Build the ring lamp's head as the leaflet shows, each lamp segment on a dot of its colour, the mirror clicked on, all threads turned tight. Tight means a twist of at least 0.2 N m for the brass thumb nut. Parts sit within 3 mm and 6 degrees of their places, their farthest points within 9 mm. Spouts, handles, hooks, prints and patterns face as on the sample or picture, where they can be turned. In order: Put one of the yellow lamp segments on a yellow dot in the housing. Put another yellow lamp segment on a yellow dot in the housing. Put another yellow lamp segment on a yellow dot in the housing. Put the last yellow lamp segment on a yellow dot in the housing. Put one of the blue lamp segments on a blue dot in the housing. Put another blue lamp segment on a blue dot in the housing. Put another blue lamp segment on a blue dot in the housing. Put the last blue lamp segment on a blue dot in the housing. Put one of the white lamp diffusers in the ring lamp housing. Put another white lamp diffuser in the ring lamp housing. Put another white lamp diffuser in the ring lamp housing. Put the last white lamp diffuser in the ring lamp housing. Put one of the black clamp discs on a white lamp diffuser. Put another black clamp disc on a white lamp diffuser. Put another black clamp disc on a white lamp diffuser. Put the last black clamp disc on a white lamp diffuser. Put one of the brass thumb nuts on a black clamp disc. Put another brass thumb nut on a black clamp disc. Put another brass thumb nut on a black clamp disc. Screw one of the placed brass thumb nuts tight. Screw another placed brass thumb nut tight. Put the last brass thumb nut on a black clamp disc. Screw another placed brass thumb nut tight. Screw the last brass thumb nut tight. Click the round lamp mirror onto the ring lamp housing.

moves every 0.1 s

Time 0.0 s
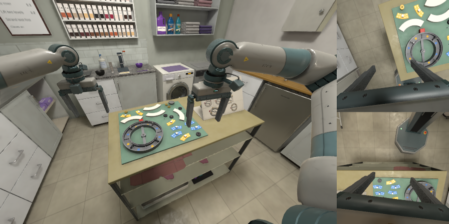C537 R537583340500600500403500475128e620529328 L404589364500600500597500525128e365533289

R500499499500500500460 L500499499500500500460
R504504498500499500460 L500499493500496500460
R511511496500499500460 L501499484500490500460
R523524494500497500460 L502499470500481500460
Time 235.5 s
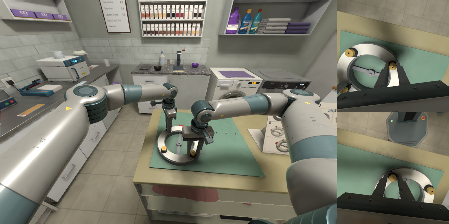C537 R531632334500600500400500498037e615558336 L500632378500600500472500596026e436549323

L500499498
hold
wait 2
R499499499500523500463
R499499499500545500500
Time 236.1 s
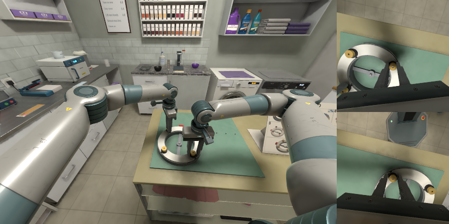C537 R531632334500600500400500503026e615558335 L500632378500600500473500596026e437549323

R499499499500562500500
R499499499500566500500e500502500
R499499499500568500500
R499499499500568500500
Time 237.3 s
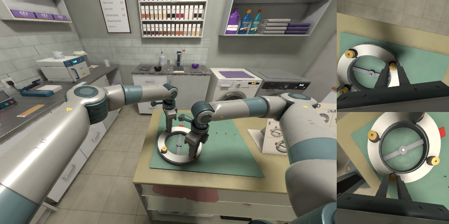C537 R531632334500600500574500567025e615562335 L500633378499600500473500596026e437549323

R500499498500568500500
R500499498500565500500e499503500
R499499498500547500500
hold
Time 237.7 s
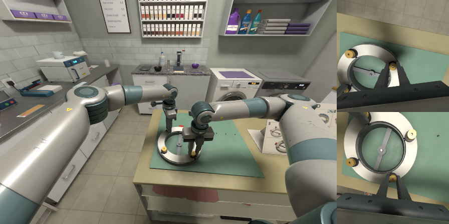C537 R531632334500600500600500501025e615562335 L500633378499600500473500596026e437549323

R499499499500510500500
hold
hold
hold
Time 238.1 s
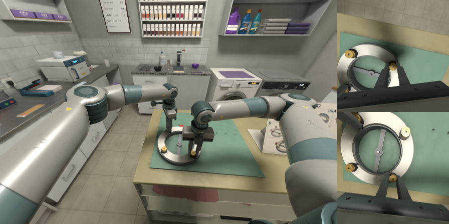C537 R531632334500600500600500493025e615562335 L500632378499600500473500596026e437549323

L500499498500516499500
L500499498500531499500
L499499498500543500500
L499499498500544500500
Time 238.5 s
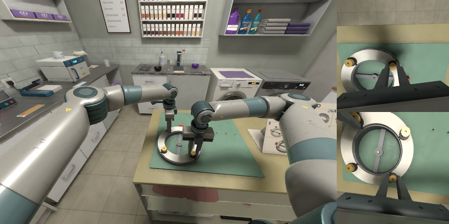C537 R531632334500600500600500493025e615562335 L500632378500600500500500600025e436550323

L499499498500532500500
hold
hold
hold
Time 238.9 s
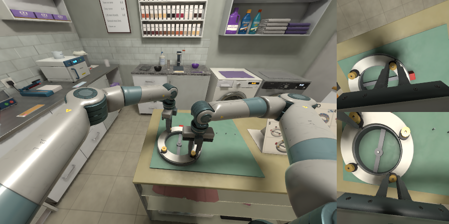C537 R531632334500600500600500493025e615562335 L500632378500600500526500596026e436551323

hold
R499498499500501500513 L499498498500502500512
R499496499 L499496498
R500488499 L499487498
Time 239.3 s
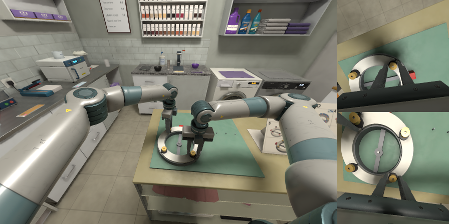C537 R531631334500600500600500492038e615562335 L500632378500600500528500596038e436550323

R502481501 L497475498
R511477513 L492460494
R522479527 L485450486
R533486541 L473451472e462464491
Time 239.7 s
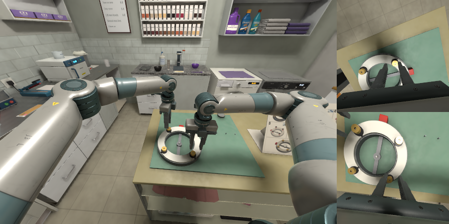C537 R536625340500600500600500492038e619558333 L497619375500600501528499596038e432543322

R539494549500500500536 L462459459e448465487
R543499553 L452467451
R544500555e521499483 L448470447499500500507
R544501555e515498487 L447472446
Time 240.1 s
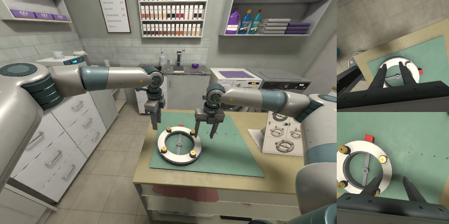C537 R550624359499600499600501492074e628558326 L482607360500600501528499596045e412531316

R544501556 L448472446
R545501555 L448473446
R545501556 L448473446
R545501556 L448473446
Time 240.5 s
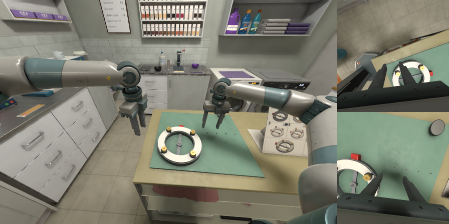C537 R566625378499600499600501492074e631558323 L464598342500600501528499596045e390524305

R544501556 L448473446e448484458
R544501555 L451475449
R544501555 L455477453
R544501555 L464481462
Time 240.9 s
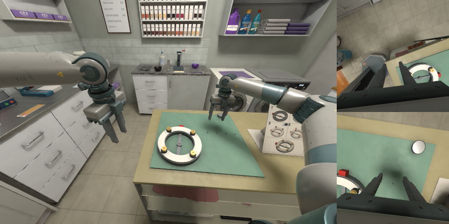C537 R582625397499600499600501492074e629558325 L448589325500600501528499596045e373519290

R543502556 L474486473
R541506553e471501524 L485492484
R538513549e467504525
R533520542e465506526
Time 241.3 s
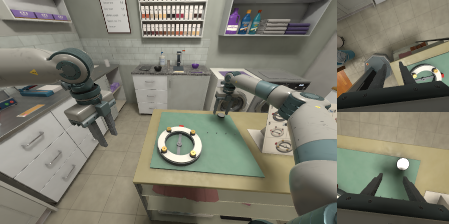C537 R596629415499600499600501492074e620559332 L443587320500600501528499596045e366518284

R527526535e464513523
R520524526e467514520
R513519518e473511515
R507511509
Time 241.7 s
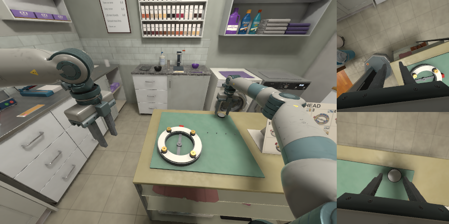C537 R603637424499600499600501492074e610562339 L443587320500600500528500596045e366518283

hold
hold
R499499499
hold
hold
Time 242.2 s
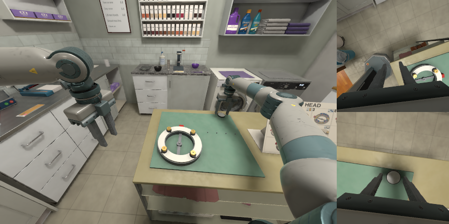C537 R604637425500600500600500492074e609563340 L443586320500600500528500596045e366518283

hold
R501503498
R502507497
R502509497
R501508498
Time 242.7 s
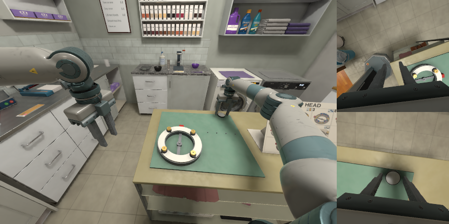C537 R605639425500600500600500492074e609564340 L443586320500600500528500596045e366518283

hold
R499501498500500500460
R499499498500500500460
R499499498500500500460
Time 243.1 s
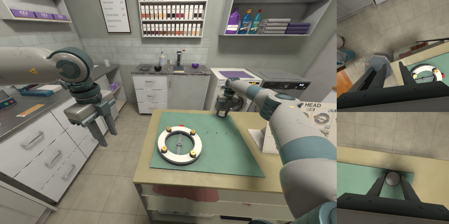C537 R605641425500600500600500492054e609564340 L443586320500600500528500596045e366518283

R499499498500500500490
R499497498500500500490
R499489498500500500490
R499478498
R498463497
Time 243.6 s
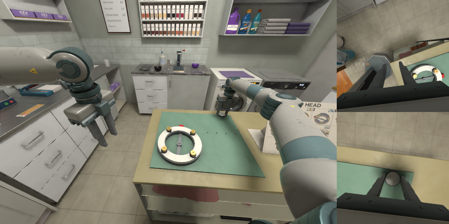C537 R605638425500600500600500492054e609563339 L443586320500600500528500596045e366518283

R494453495
R482454485
R468463474
R454478463
